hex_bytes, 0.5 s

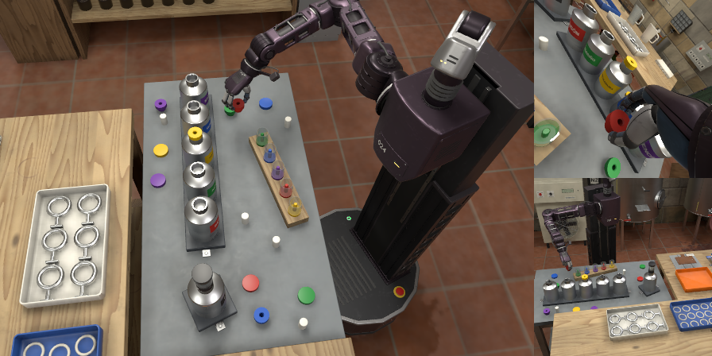R -53 1076 941, 0 100 1, -85 0 -52, 34, tips 13 15 104, 20 62 105, 5 62 105, -8 35 48, -18 34 43. Base. Camera 1250, 3 85 53, 100 -4 0

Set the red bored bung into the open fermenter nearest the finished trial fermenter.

BD4C176AB7FE805545C2C800800800800800800800800800800800800800800800800800800
